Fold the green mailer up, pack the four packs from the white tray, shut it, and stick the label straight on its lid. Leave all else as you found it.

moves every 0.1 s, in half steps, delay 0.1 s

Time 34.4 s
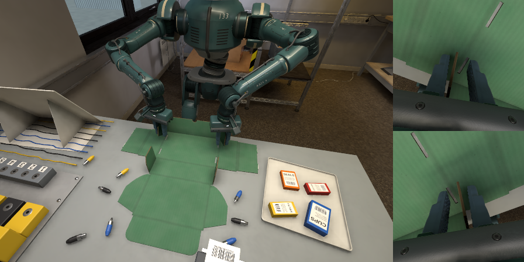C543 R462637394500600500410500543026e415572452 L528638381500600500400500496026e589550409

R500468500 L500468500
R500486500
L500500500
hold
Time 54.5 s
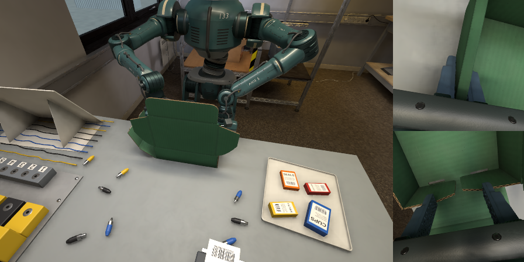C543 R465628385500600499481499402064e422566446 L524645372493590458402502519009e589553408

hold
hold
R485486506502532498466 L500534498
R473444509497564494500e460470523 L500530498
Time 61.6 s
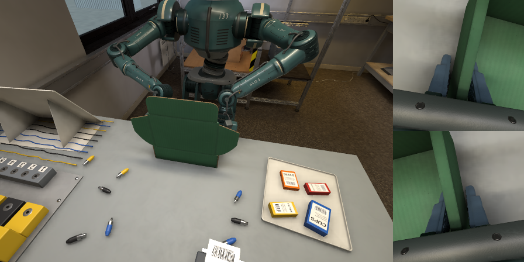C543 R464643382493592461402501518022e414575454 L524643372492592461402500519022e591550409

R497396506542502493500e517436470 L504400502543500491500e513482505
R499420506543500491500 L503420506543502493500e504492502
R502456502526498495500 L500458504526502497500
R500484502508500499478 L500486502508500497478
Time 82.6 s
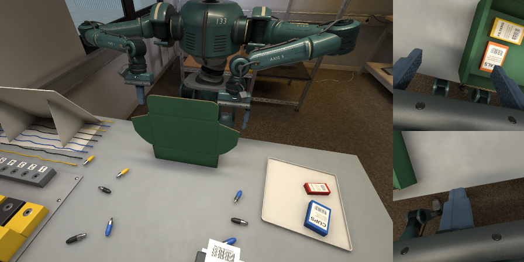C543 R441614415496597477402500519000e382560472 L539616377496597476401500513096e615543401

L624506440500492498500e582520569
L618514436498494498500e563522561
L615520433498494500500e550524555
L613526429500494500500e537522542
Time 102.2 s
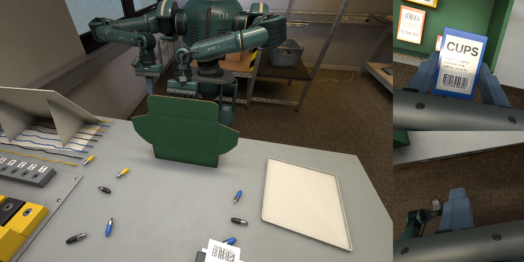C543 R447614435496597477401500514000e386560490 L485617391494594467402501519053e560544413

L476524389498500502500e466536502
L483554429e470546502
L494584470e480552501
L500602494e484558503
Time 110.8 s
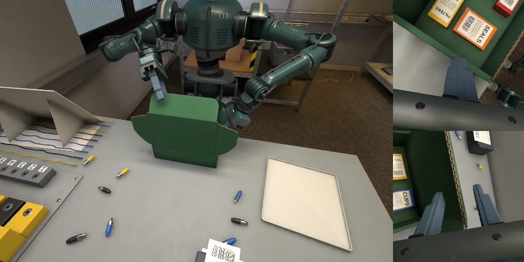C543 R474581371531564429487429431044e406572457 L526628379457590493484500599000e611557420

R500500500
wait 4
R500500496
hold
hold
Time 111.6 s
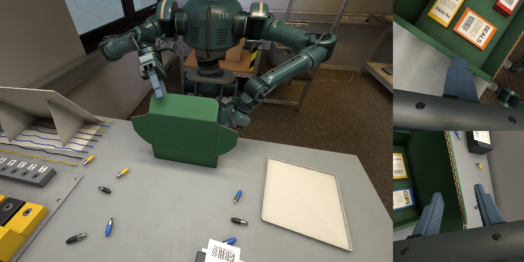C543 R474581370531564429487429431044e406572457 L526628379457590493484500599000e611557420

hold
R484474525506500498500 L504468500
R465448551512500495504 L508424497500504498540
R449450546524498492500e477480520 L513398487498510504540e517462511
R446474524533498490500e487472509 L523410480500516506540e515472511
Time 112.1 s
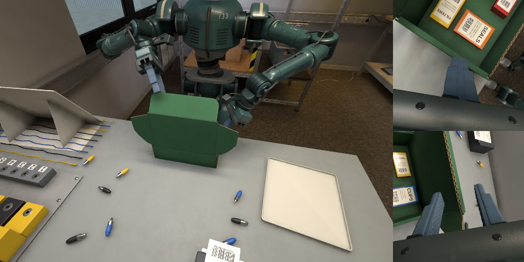C543 R470574377532567433485433427048e402568461 L527618379458590494486500599006e614552422

R444496498543496485500 L532428468500518506537e511484507
R441504488547498485500 L535434461501522508500e506488506
R440516480549496482500 L535438459501524508500e498492500
R440526474549496482500 L533446454501524508500
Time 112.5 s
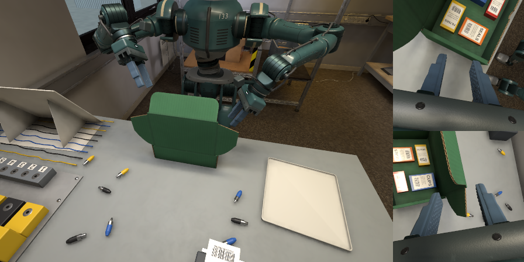C543 R458573377541580456481461410048e404563458 L534603372452588501500499600042e615550423

R442536470547496483500 L528452446499522508500
R448548474543498485500 L522462438499520508500
R458562477531500490500 L507470429500516506500
R465576482518500495500 L492484420500510504500
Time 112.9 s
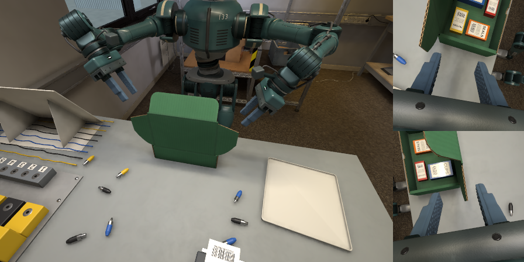C543 R446583370553584486481496402048e413561449 L539592359447584510517500599048e606550418

R477562488508500497500 L488494441
R488530495504502500500 L492498474
hold
hold
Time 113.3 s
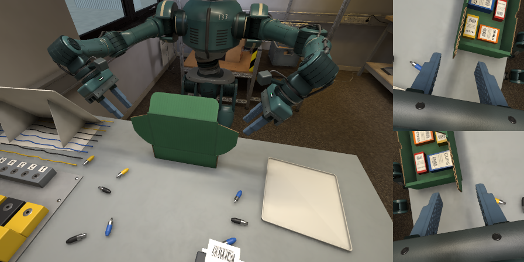C543 R443591369554584490481500402048e415563447 L537591351446584511519500598048e596550414

L500502498
L500502498
hold
hold
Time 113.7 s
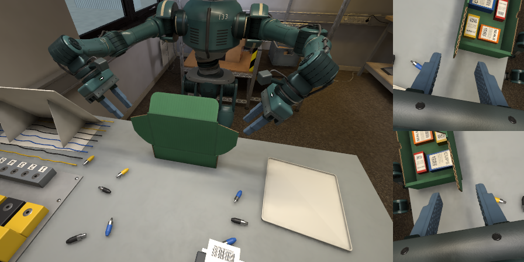C543 R443591369553584490481500402048e415563447 L537591351446584510519500598048e596550414

hold
R508518501 L484518499500502500500
R518536501500502500496 L470536500500504500496
R526548498 L462550503e479514493
R528548494 L466550504
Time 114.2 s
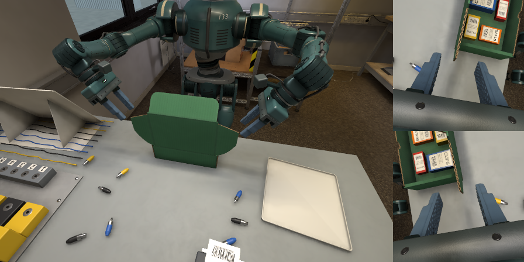C543 R445595369553584489480500402044e415567448 L533596351447584511521500598044e593552413

R532550494 L468548506
R532548494498500500460 L470548506500500500460
R520530497498500500460 L480530503500500500460
R506512500500500500465 L494512502500500500465
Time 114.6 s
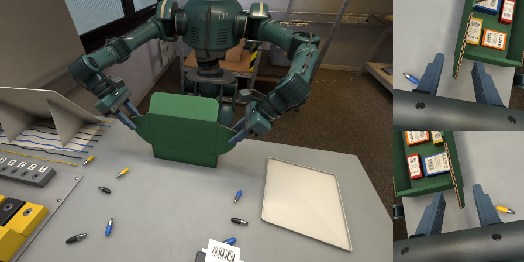C543 R451605368553584489480500402031e417571448 L527606352447584511521500598030e591556413

hold
hold
hold
hold
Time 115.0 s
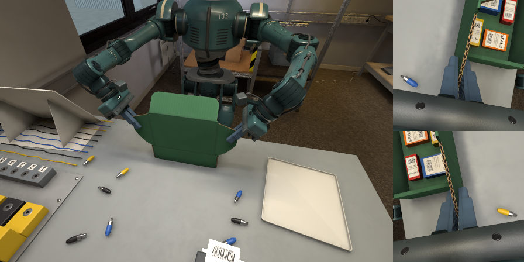C543 R452606368553584489480500402003e417571448 L527607352447584511521500598002e591556413

hold
R500500502500504500500 L500500500500496500500
R502500506500520500500 L500500506500480500500
R505498512500540500500e457514537 L501498512498460500500
R509498517500560500500e444516554 L497498520498440500500e578474527
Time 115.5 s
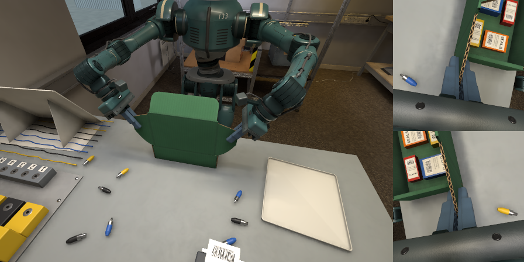C543 R452606368552584484471499404002e412573452 L527607353446584506511500599002e598556414

R512498523502576498500 L496498524500426500500e572458531
R516498523502578498500 L492498529502424502500e550454525
R517498517502570498500e484518525 L490498525502430502500e525450516
R519500513502566498500e507536510 L488500523502434502500
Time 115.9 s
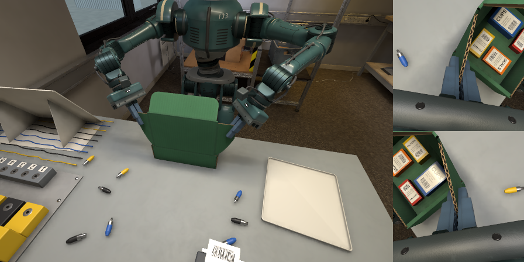C543 R455606373535583457424499436002e403577462 L526607358451584475456501590002e609547420

R519500511504566498500e518540499 L485500519504434502500
R519500509504566498500 L483500519504436502500e480472495
R521500507502564498500 L483500515502436502500e477506488
R524502504502572498500 L479502514502428504500e464528478
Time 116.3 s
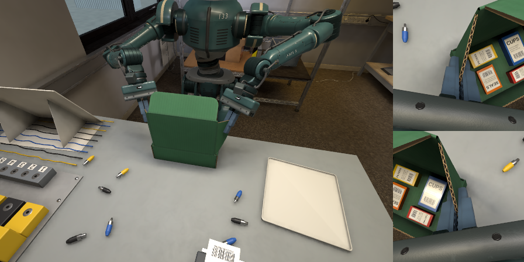C543 R458606375515584447404499472002e408582460 L523607361466584458424501565002e605541419

R528502502502584498500 L475502510502414504500
R522504502498572498500 L479504510498428504500
R512508505490540499500 L491510511492460505500
R505514514482512501500 L503516516482488507500
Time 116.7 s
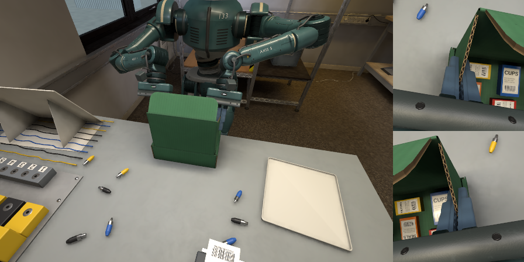C543 R463606375487583445403499523002e417584453 L519607364490583444402501519002e595543414

R502518522472502506500 L508520522474498508500
R502524526464500507500 L510526525467500510500
R502528526461500509500 L510530527461498511500e516538501
R504530526457502509500 L510534527459498511500e504544498
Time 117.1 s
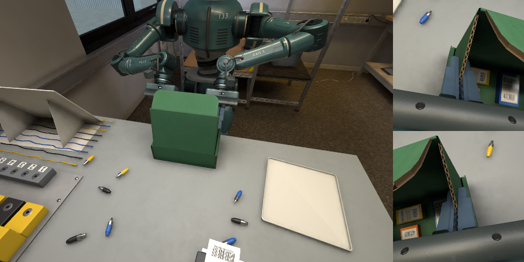C543 R464610380482563425403501523002e412591461 L520610369486563424402500518002e598549415

R502532526457502509500 L510536525459498511500
R502534526457502509500 L510538523459498513500
R502536522457500509500 L510540521459498513500
R501528516467500508500 L507534518469498510500
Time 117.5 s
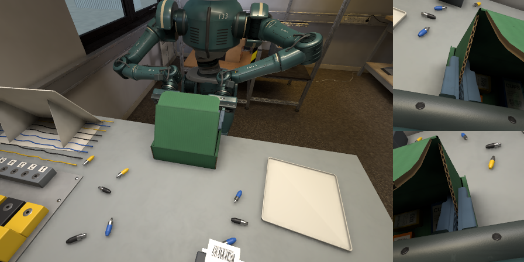C543 R465615385479538410403502523002e411600471 L521616373483537409402499518002e596562414

Le494526500
L504510504500500502500
R498502498502502498500
hold
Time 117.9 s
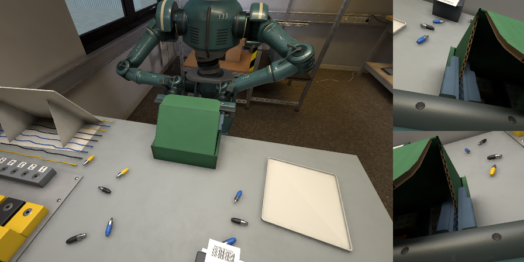C543 R466618387479527406403502522002e411602473 L521618375482526405402498518002e594565414

hold
R498502498500500500524
hold
hold
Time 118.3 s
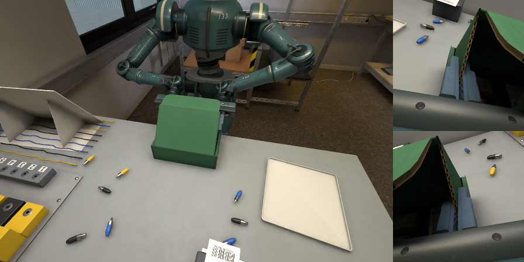C543 R465618386478526406403502523008e411602473 L521618375482526405402498518002e594565414

hold
R500500500
hold
hold
R500498502
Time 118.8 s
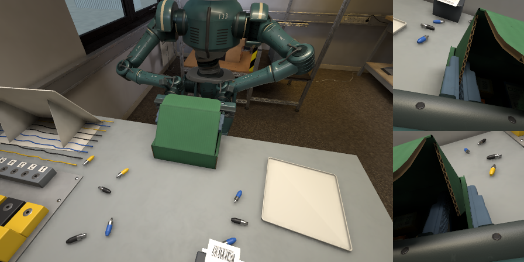C543 R465618386478527406403502523026e411602474 L521618375482526405402498518002e594565414

R503496518e496496500
R513498563e491504519
R511500597504494500500e475506548
R477500578518468503500e428468589
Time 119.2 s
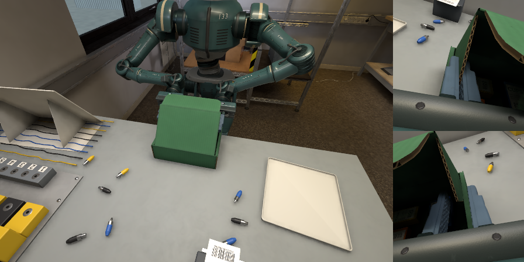C543 R467617398480528406402502521026e409603478 L521618375482526405402498518002e594565414

R445492538528444506540e390412614
R441480514530438506540e397378596
R459472509530444506540
R466468506529448508533
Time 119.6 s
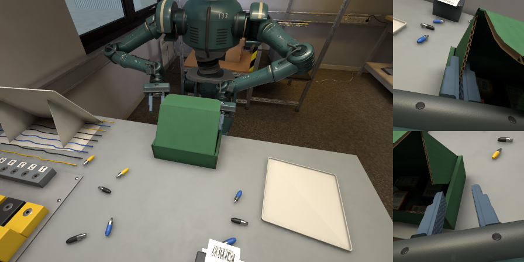C543 R457614404515547413402497482046e389582496 L521618375482526405402498518002e594565414

R472468504527456510500
R478468502523462510500
R482468499523464512500
R488466499525462514500
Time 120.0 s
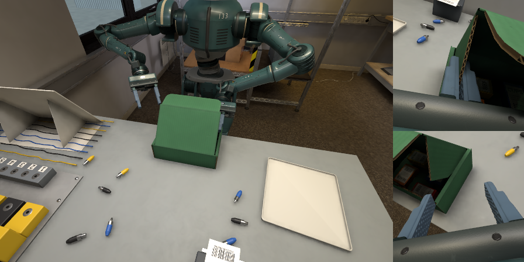C543 R452608404533563430411496454070e385566499 L521618375482526405402498518002e594565414

R498454494532456522500
R511442491538448529500e516466413
R533434486541444535500e533464377
R549434479539444541500e558458352
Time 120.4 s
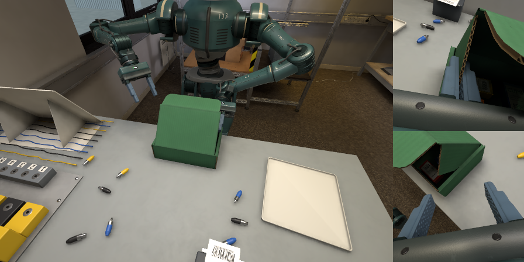C543 R453596402538584461434496425070e388560483 L521618375482526405402498518002e594565414

R568444473535450544500e583452344 Le504502502
R586456468529456542500e604446352
R602472465521464537500e615444374
R610486462516472533500e627448393
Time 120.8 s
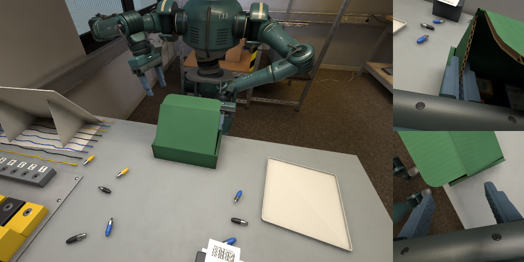C543 R470587396520598491463499407070e408549453 L521618375482526405402498518002e595565414

R612504464510478525500e628466411
R614516466507482520500e625484429
R600528471503486516500e611500448
R586536474503490514500e600506463
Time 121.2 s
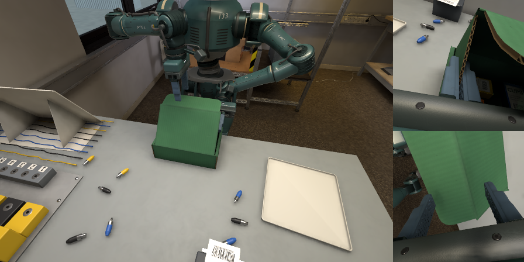C543 R492589389504600499476500403070e434544438 L521618375482526405402498518002e595565414

R561550482501494508500e567518477
R533556490500496504500e535524487
R512542495
hold
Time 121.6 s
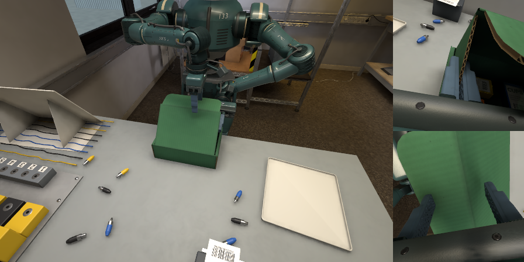C543 R501598386500600500480500402070e444548434 L521618375482526405402498518002e595565414

hold
R500502500
L502508500504500500524
hold
hold
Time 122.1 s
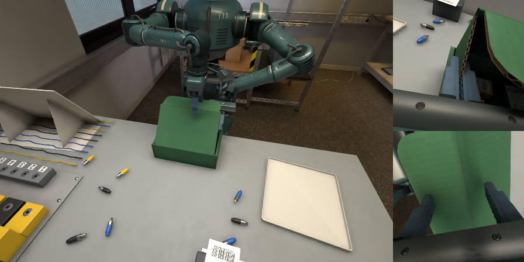C543 R501598386500600500480500402070e444548434 L521619375482526405402498518010e595565414

hold
hold
hold
hold
L500498502
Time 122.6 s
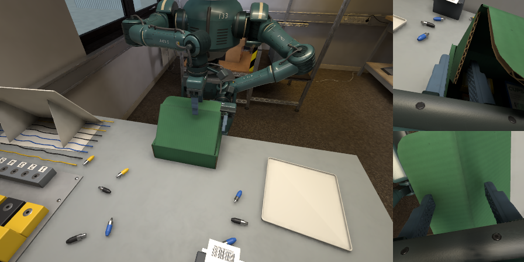C543 R501598386500600500480500402070e444548434 L521619375482527406402497518026e595565414

L503496512
L514498553e504504502
L527500594500504500500e510510505
L539500573508522493500e557478518
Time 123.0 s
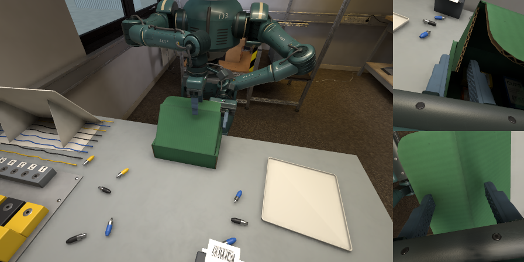C543 R501599386500600500480500402070e444548434 L524618385481528406402498519026e596566415

L552496524517542489500e613430542
Re500502500 L554494492523556484474e639402566
L539500489527560478500e620414578
L527502488526560474500e594436576
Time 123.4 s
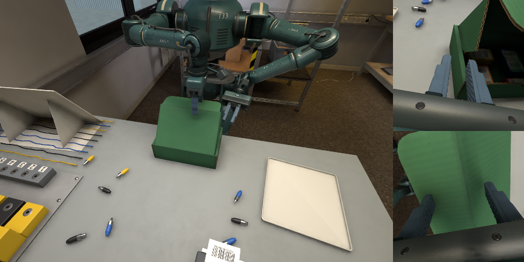C543 R501598386500600500480500402070e444549434 L534618387455545423414503552013e620550426

L513502489524552476500e552454550
L503502490521546478500e514450521
L499506492519542479500e480436497
L497504490517534481500e469442488
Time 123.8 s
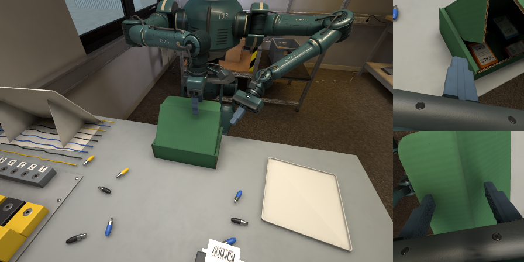C543 R501598386500600500480500402070e444549434 L536619385442564450438504578000e625539432

L495502492511524485500e473462488
L492502495507518489500e477478488
L492504495505514490500e477484488
L491504493505514490500e473484486
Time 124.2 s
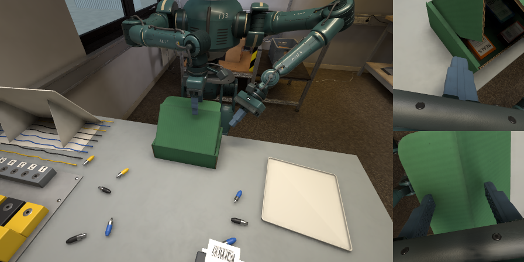C543 R501598386500600500480500402070e444548434 L535620383441572463450504586000e620533430

L491504493505514488500e477486488
L493504492505514488500e477488488
L492504495505514490500e485500489
L492506495507516489500e497520490
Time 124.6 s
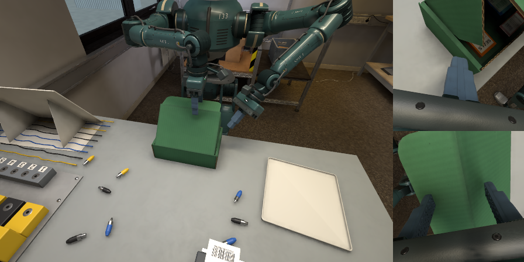C543 R501598386500600500480500402070e444549434 L533620382444578472459504591000e615531427

L475514488510530473500e478542471
L457522481515546459500e436556446
L459530487514538467500e434546453
L480534497507518485500e462528475
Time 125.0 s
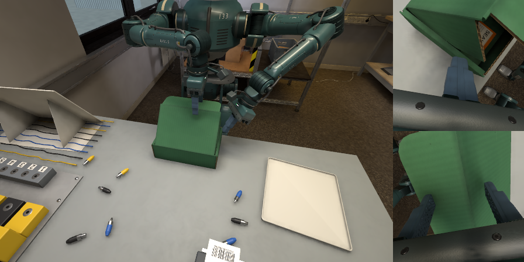C543 R501599386500600500480500402070e444549434 L526626379458591494485500599000e606541419

L498536500
L502536500
L502530500
L504530500e502520498
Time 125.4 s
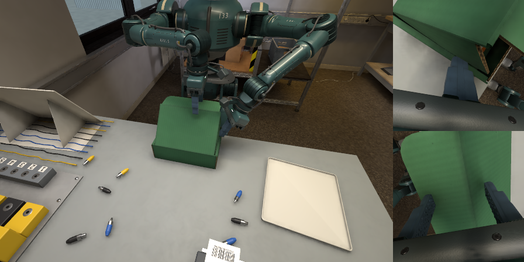C543 R501598387500600500480500402070e444548434 L525628379457590494486500599000e605543418

Le500518498
hold
hold
R500504494500502500500
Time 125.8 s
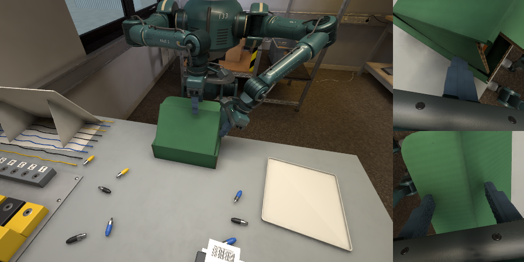C543 R501598387500600500480500402070e444549434 L525628379457590494486500599000e606545418

R499510492500504500500
R500522494500504500500
R500534496500502500497
R502540496500500500497e498510500
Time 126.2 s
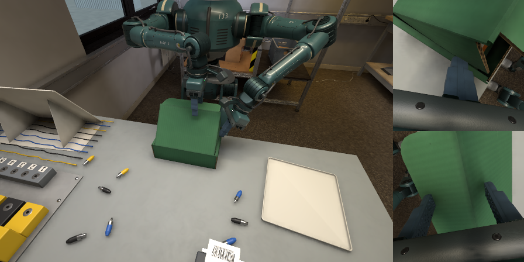C543 R501602387500600500478500403067e444551434 L525628379457590494486500599000e606545418

R500544494498500500492
R500538494486500503500
R500536496472500506489
R500532494463500509500
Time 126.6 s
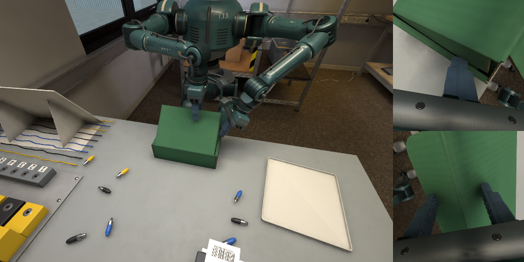C543 R501609387497599487478486403051e441552435 L526628379457590494486500599000e606545419

R500530494461500509490
R500528494464500507494
R500530498472500506500
R500528498480502505500
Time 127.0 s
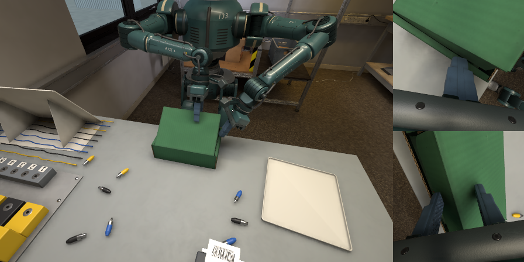C543 R501613387492594466479465409045e438552436 L526628379457590494486500599000e606545418

R498526500486502503500
R498518498492500501500
R498512494
hold
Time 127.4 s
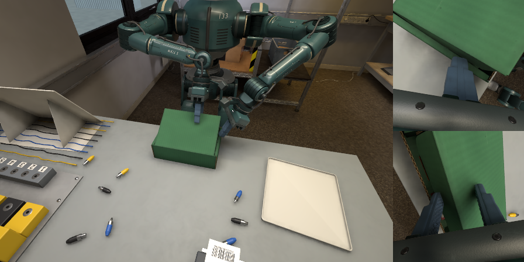C543 R502616388491591459480458411045e437553436 L526628379457590494486500599000e606545418

hold
R498518498492500503504
R500530504488500503519
R503532514500500500500
R506524522516500497517
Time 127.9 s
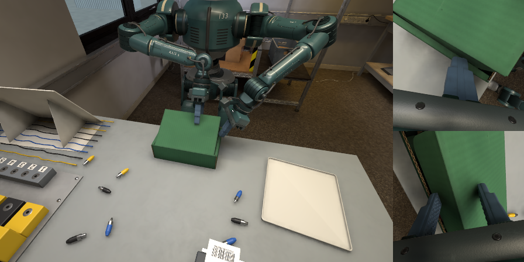C543 R502619389490589455480454414061e437555436 L526628379457590494486500599000e606545418

R506520528528500494500e502504498
R506526528533500492500
R506528522533500492500
R503530516532500494500
